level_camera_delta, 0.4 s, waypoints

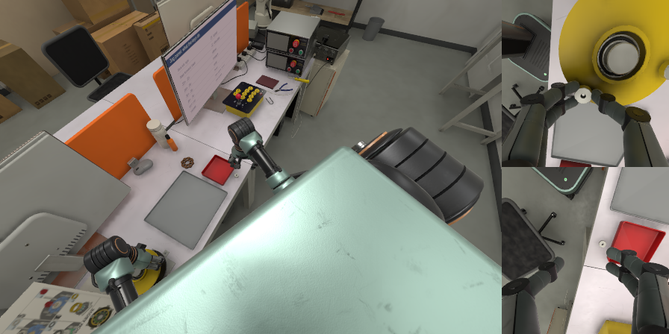R -30 688 397, 0 100 0, -98 0 20, 58, tips 0 -38 145, 12 37 146, -12 37 147. L -360 747 28, 3 100 -1, -95 3 31, 15, tips 0 16 145, 12 -16 147, -12 -17 146. Base. Camera 886, 0 87 49, 100 0 0

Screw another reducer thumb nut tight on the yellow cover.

R500500500499500501501t500500500i500501500m500500500 L501500502501534500508t500504500i500496500m500495500 B500500500
